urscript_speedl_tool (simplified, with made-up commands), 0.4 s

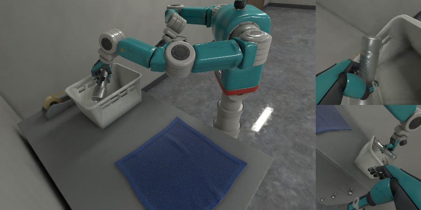R -33 365 668, -12 99 -8, -82 -14 -55, 63, tips 10 -8 81, 14 69 82, 3 70 83, -8 70 80, -19 69 68. L -227 345 553, 1 99 -10, 94 -4 -34, 10, tips 10 -20 81, 14 -39 81, 4 -41 82, -8 -44 80, -18 -42 72. Camera 476, -7 65 75, 99 11 0

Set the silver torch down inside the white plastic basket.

right: speedl(in_tool([0.000, 0.000, 0.000, 0.00, 0.00, 0.00]), a=5)
right: rq_move(0)
right: set_thumb([0.000, 0.000, 0.000])
right: set_index([0.000, 0.000, 0.000])
right: set_middle([0.000, 0.000, 0.000])
right: set_ring([0.000, 0.000, 0.000])
right: set_little([0.000, 0.000, 0.000])
left: speedl(in_tool([0.015, -0.020, 0.164, 0.01, 0.00, 0.01]), a=5)
left: rq_move(255)
left: set_thumb([0.000, 0.000, 0.000])
left: set_index([0.000, 0.000, 0.000])
left: set_middle([0.001, 0.000, -0.003])
left: set_ring([0.000, 0.000, 0.000])
left: set_little([0.000, 0.000, 0.000])
